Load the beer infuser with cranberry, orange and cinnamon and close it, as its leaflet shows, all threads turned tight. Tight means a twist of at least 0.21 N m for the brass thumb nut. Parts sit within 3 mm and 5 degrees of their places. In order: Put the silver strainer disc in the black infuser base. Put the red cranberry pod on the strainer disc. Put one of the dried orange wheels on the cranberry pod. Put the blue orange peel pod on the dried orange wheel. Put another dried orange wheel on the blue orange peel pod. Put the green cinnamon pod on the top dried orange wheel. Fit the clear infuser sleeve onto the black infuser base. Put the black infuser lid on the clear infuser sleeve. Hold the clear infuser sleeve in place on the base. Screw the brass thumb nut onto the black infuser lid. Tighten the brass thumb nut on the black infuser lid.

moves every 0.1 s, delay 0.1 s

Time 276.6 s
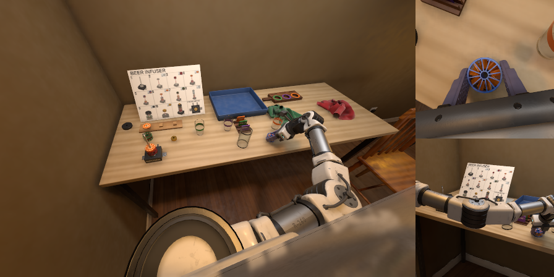C550 R591653385462586534567500574049e581596282

hold
R500500500500500500497
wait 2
R500488500
R500474500
R499459500
R498451499500499500500
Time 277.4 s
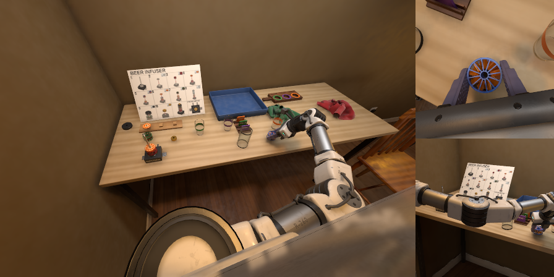C550 R591645385462586534567500574049e582591281

R494447498500498500500
R487447498
R478450496500498500500
R470455493500498500500
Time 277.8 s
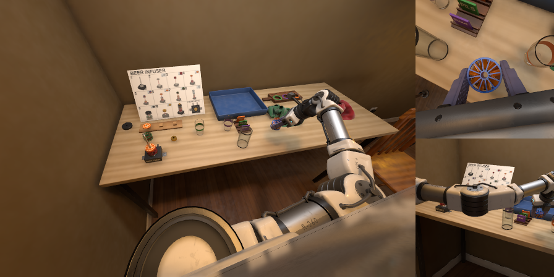C550 R587622384462586534566500575049e584580279

R462464491500498501500
R455472490500497501500
R451480489500497501500
R448487488500497500500
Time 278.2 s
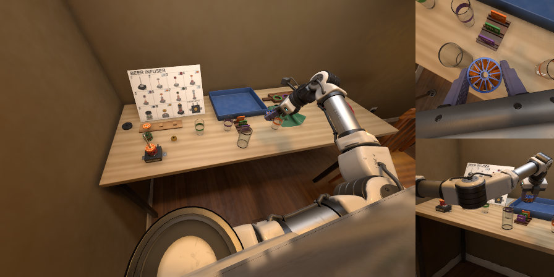C550 R570608380460586532563500578049e585575273

R447493488500497500500
R446497488500497501500
R446500488500497501500
R446501488500497500500
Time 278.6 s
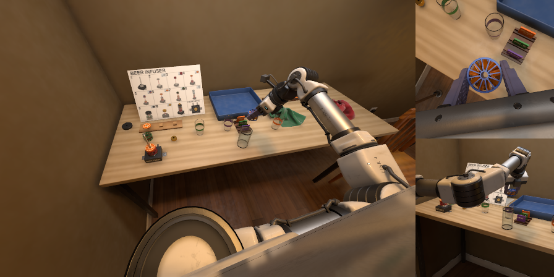C550 R546605375459586531560500580049e586573270

R446501488500497500500
R446501487500497501500
R447501487499497501500
R446501488499497501500
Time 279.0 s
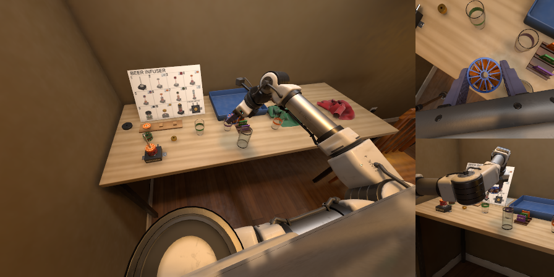C550 R526605370458586530557499582049e585571272

R446501488500496500500
R446501488500497500500
R446501488500497501500
R446501487500497501500
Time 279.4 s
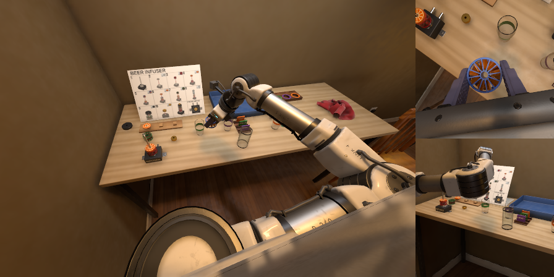C550 R499606364457586527553500585049e581567282

R446501487500497500500
R446500487500497500500e482484528
R446500488e479482529
R446500488500498501500
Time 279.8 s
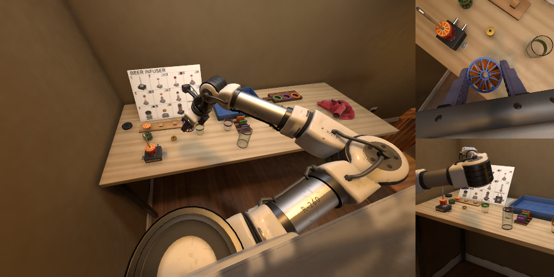C550 R475605358455586525549500587049e574558294

R446501488
R448502488500498500500
R454501489500498500500
R461500491
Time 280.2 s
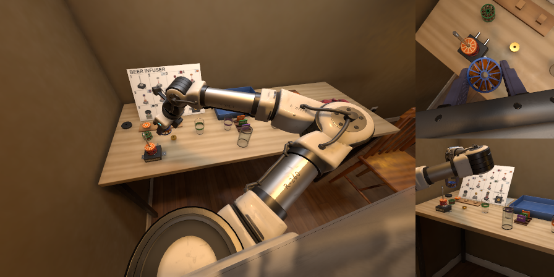C550 R455605354455586524547500588049e564553305

R472500493
R481500495500499500500e488503513
R491500498e495508508
hold
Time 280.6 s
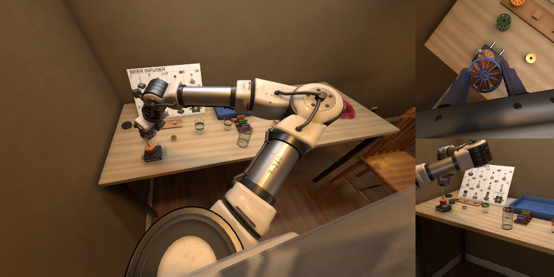C550 R442605350455586523546500589049e555550313

hold
hold
R490501504
R482501509
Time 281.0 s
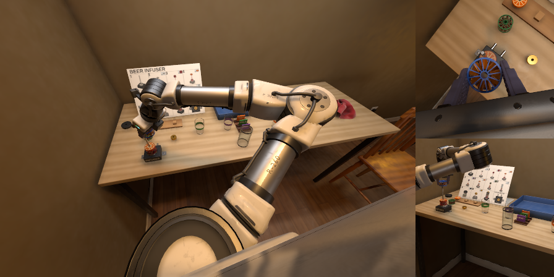C550 R439605351454586523546500589049e553551315

R480501510
R483502509
R490503505
R496505502
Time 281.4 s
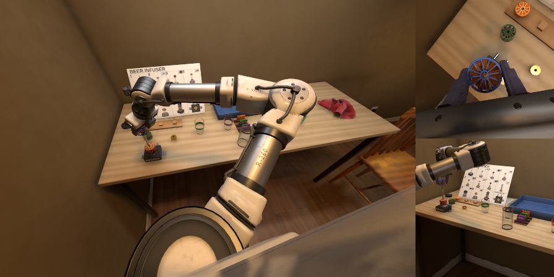C550 R433606355455586523545500589049e546550320

R499506501
R500507500
R500512500
R500518500
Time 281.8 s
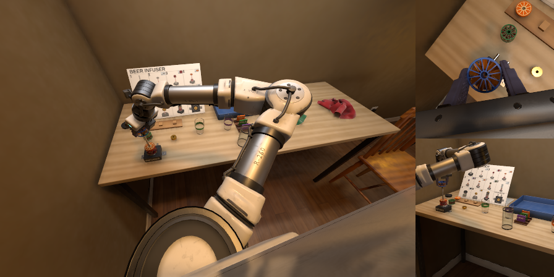C550 R432610355455586523546500589049e546552321

R499527500
R500535500
R500536500
R500532500
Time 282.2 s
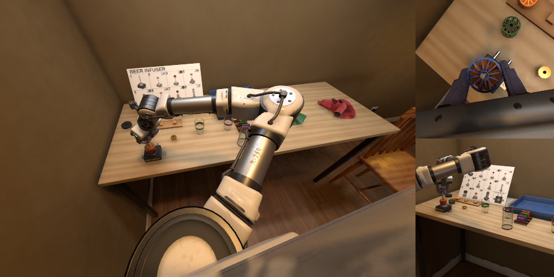C550 R432624355454586523545500589049e545558324

R500524500
R500516499500500500517
R500508500
R500503500
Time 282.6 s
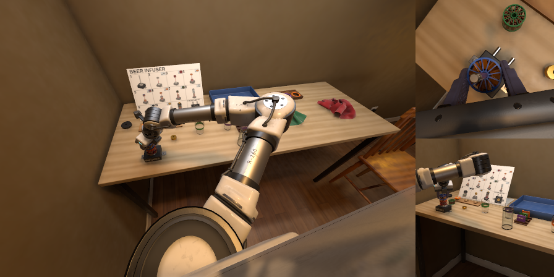C550 R432631355454586523545500589050e545561325

hold
hold
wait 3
R500488500
R500475500
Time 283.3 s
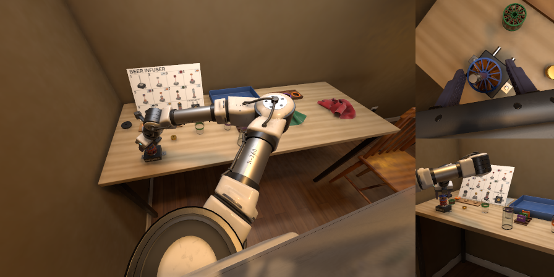C550 R432631355454586523545500589066e545562325

R500462500
R500455500
R500457500
R500463500
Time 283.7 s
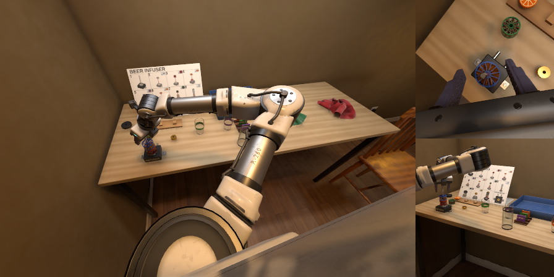C550 R432614355454586523545500589066e546553321

R500472500
R500481500
R500491500
hold
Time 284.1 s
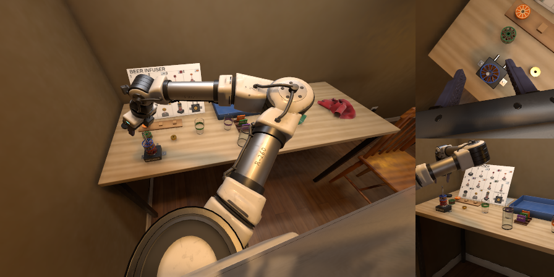C550 R432603355454586523545500589066e546549320

R500500500
hold
R500499500
R500495500e500494500
R500487501e500486500
R500480500e500480500
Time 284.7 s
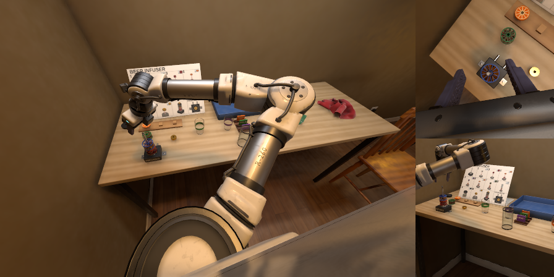C550 R432603355454586523545500589066e546549320

R500475500e500478499
R500476500e500479499
R500480500e501481500
R500484500e501481501
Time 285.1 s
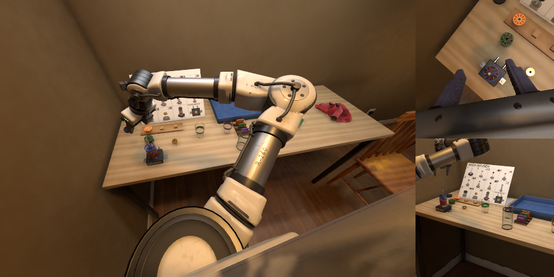C550 R432601355454586523545500589066e546548320

R500490500e500485501
hold
hold
hold
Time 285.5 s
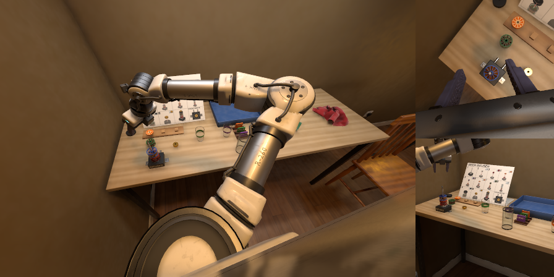C550 R432603355454586523545500589066e546549320

hold
R496507508500500500504
R492516518
R487525528
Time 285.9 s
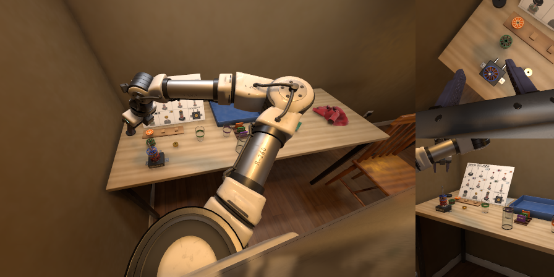C550 R431605357454586523545500589066e544551322

R484531535
R483534537
R483535538
R483535538501501501500
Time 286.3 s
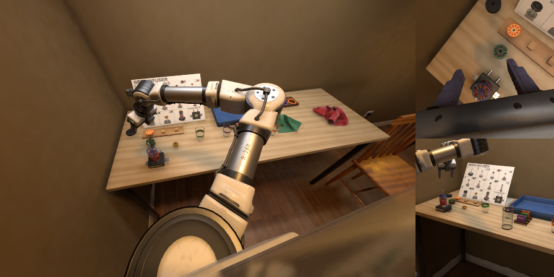C550 R425617370454586523545501589070e537558329

R482535538
R482535539501500500500
R483536538
R484537537
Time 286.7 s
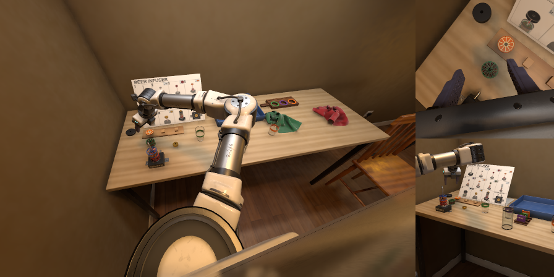C550 R417632387454586523545500589070e525570336

R484536535
R486534530
R489530524
R494523515
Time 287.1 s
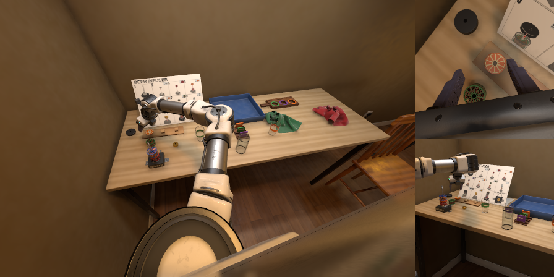C550 R410650403454586523545500589070e509584340

R497516508
R499508503
hold
R500500500
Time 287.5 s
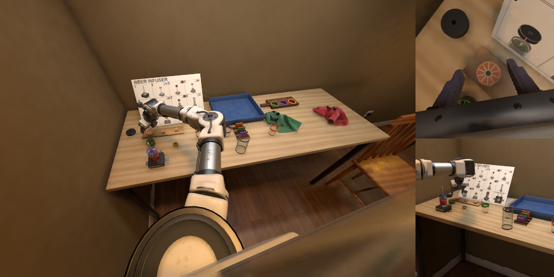C550 R409656406454586523545500589070e506587340

hold
R500502500
R500510501
R501517501
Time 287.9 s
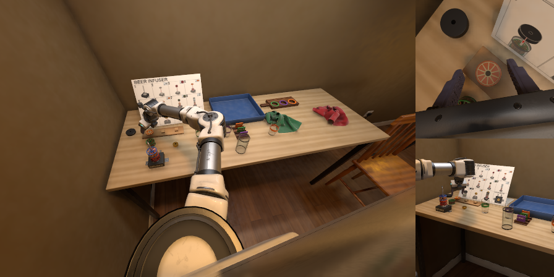C550 R409657406454586524545500589070e506588340

R501518501
R501514501500500500475
R500508500
R500503501
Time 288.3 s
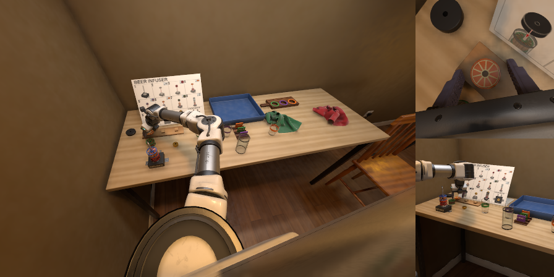C550 R409664406454586523545500589070e505592339

hold
R500500500
hold
hold
hold
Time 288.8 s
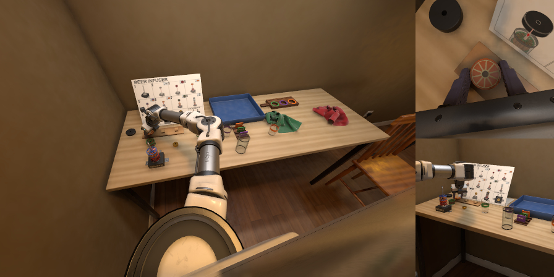C550 R409664406454586523545500589048e505592339

hold
R500488500
R501475498
R506464491500499500500
R510459482500498500500
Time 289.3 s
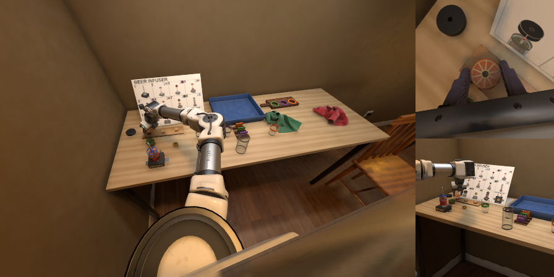C550 R409657406454585524545500589048e506589340

R515459474500496500500
R519462468500495500500
R521465465499494500500
R522468462499493500500
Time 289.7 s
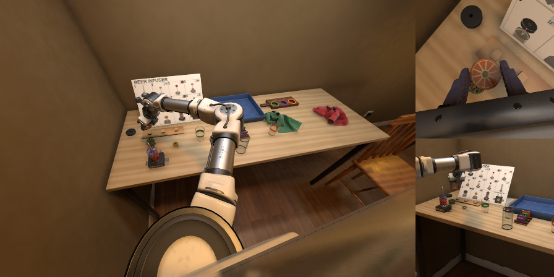C550 R418637392452585521539499592048e524575337

R523470460499493500500
R524472460499493500500
R524474459499493499500
R524475458500493499500
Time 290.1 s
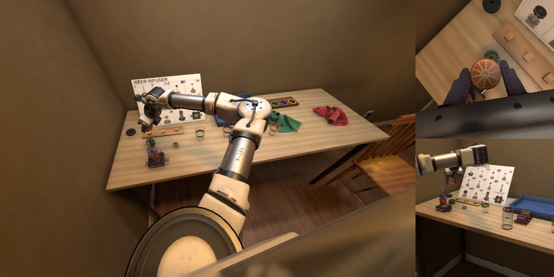C550 R428625374451586516530500595048e539567330

R525478458500493500500
R525483459499494500500
R522493463499496500500
R517503470
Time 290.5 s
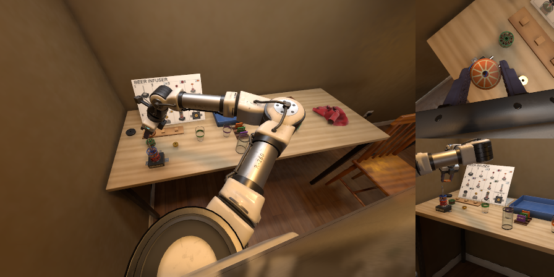C550 R439618357450586512522499597048e552563320

R510511483
R504514494499499500500
R501510499
hold
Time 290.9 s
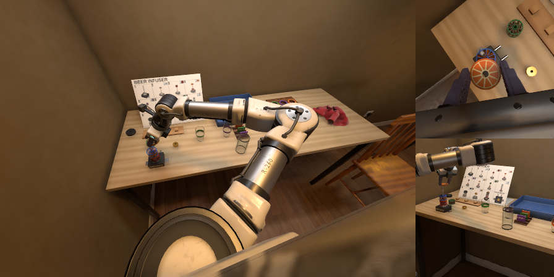C550 R441622352450586511521500598048e556564318

hold
hold
R490501502
R480501504
R478502504
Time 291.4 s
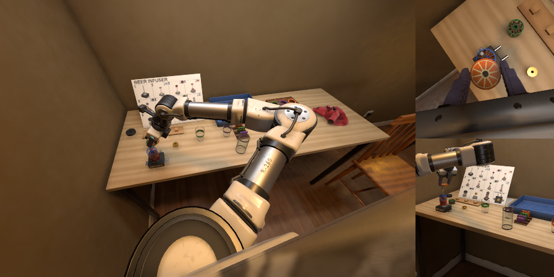C550 R440623353450586511521500598048e554564319

R482502503
R490504502
R496506501
R499506500
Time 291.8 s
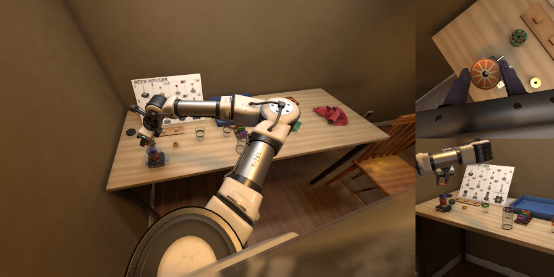C550 R432624354450586511521500598048e548564324

R500507500
R500513500
R500519500
R500525500
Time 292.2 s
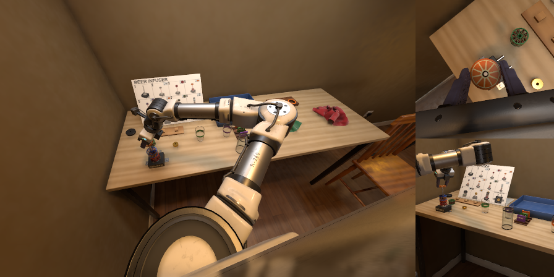C550 R432629354450586511521500598048e547567325

R500529500
R500525500
R500517500501500500517
R500508500
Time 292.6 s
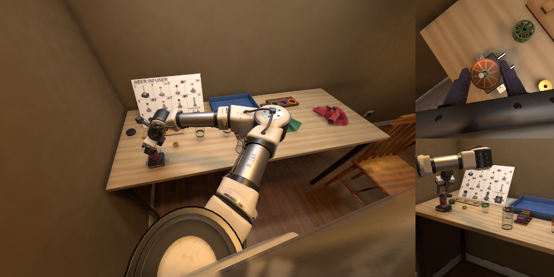C550 R432640354450586511521500598048e547572326

R500503500500500500500
hold
hold
hold
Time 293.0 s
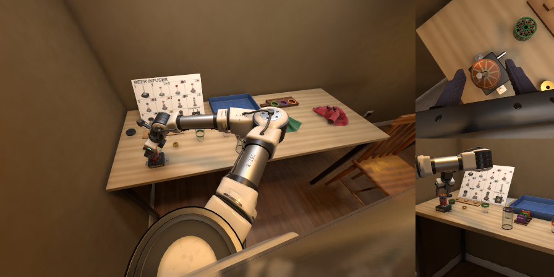C550 R432641354450586511521500598065e547573326

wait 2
R500489500
R500477500500500500509
R499467502
R496462507
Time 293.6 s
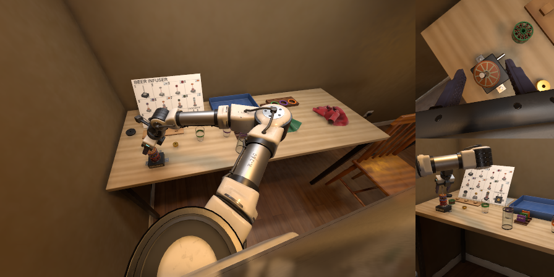C550 R432635354450586511521500598065e547570325

R489472520
R482489533
R478508539
R479520538
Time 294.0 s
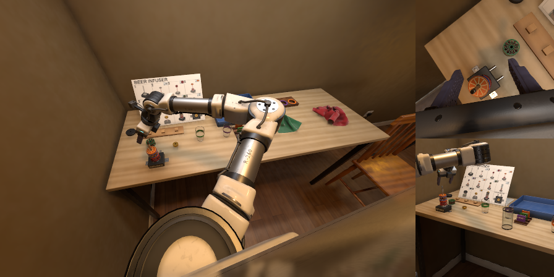C550 R425627367450586511521500598074e538568330

R481528535
R483533533
R485537528
R489540522
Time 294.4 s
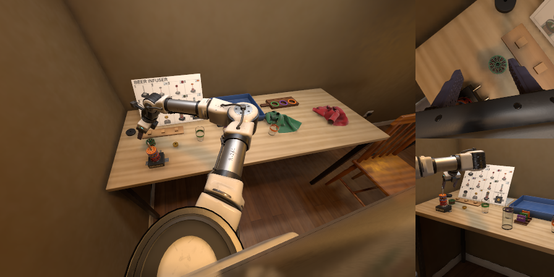C550 R417640381450586510521500598074e527578336

R493538514
R496532507
R499524503
R500517501
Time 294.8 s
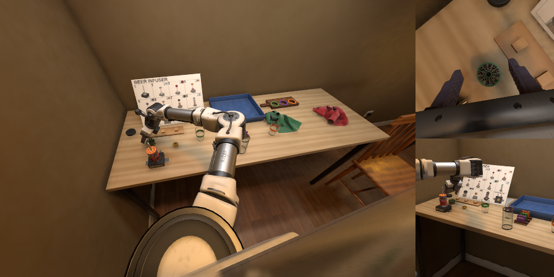C550 R415654385450586511521500598074e522586337

R500509500
hold
hold
R501507500
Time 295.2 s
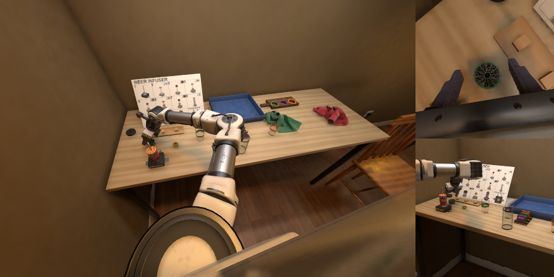C550 R415656385450586511521500598074e522587337

R501514500
R500518500
R500518501
R500515500
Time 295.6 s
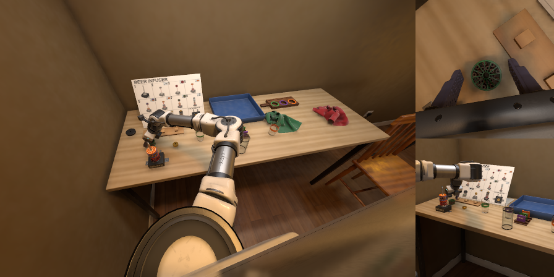C550 R415662385450586511521500598074e521590337

R500510500500500500472
R500505500
R500502500
R500501500
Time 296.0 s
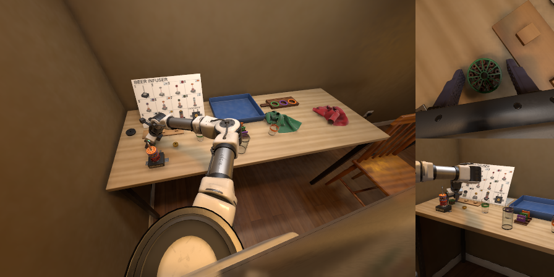C550 R415666385450586511521500598054e521593337

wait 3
R500500500500500500496
hold
hold
R500488500
R500474500
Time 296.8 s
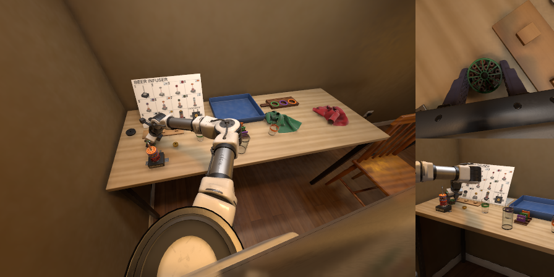C550 R415664385450586511521500598049e521592337

R502459498
R504451495
R508448490
R512449484
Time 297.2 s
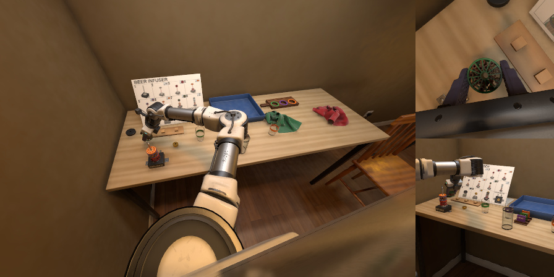C550 R417647384450586511521499598049e524584337

R517453478
R521457474
R525462469
R527466466
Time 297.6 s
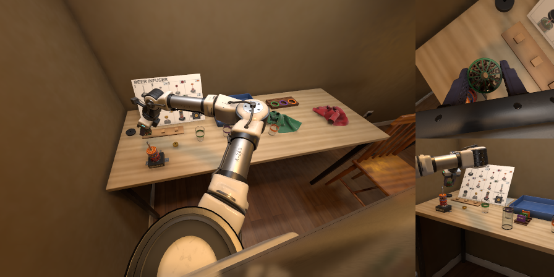C550 R425627374450586512521499598049e534571332

R529471464
R529477463
R526490467
R521504473
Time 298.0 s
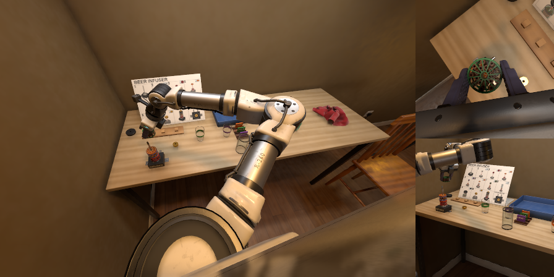C550 R437616358450586512521499598049e549562322

R512512484
R504515494
R501510499
R500504500
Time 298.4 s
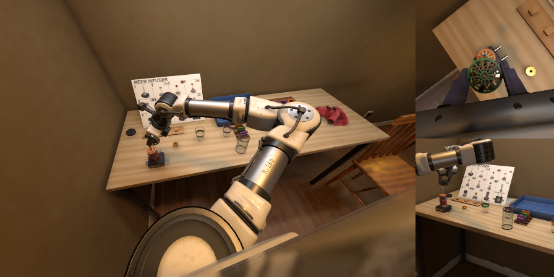C550 R442621352450586511521500598049e556563317

hold
hold
R490501503
R480501505
R477501505
